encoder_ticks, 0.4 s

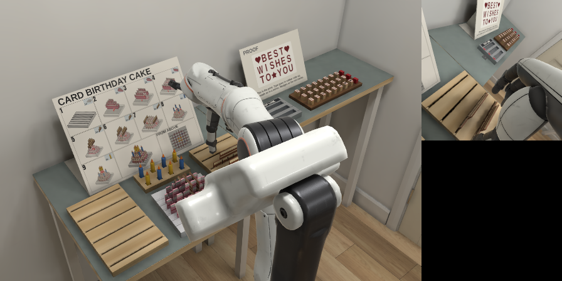R joints 18 13 96 -56 65 59, 607 -284 128, 0 1 -100, 23 -97 -1, 64, tips 21 8 177, 21 125 178, 9 62 105, -14 57 94, -30 55 85. Torso joints 349. Base. Camera -234 387 973, 63 -46 -62, -59 -81 0
2253,2202,3146,1416,2785,2720,64,21,8,177,21,125,178,9,62,105,-14,57,94,-30,55,85,349,0,0,2048

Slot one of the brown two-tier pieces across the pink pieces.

2259,2287,3071,1363,2867,2811,64,21,8,177,21,125,178,9,62,105,-14,57,94,-30,55,84,349,0,0,2048
